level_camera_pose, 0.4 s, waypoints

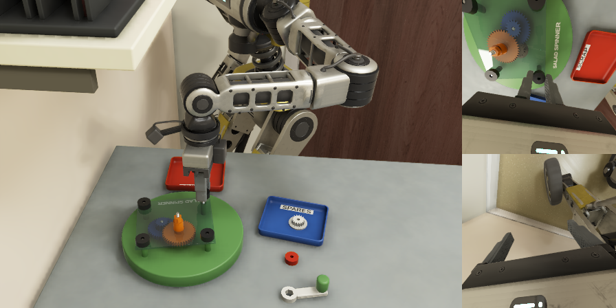R -89 1073 1535, 0 100 0, 45 0 -89, 110. L -52 602 730, 0 100 0, 14 0 99, 24. Base. Camera 1532, 0 58 82, 100 0 0
R478768634500600500545500411110 L487651432500600500514500599024 B500500500

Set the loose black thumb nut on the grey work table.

L487642433500600500514500599000
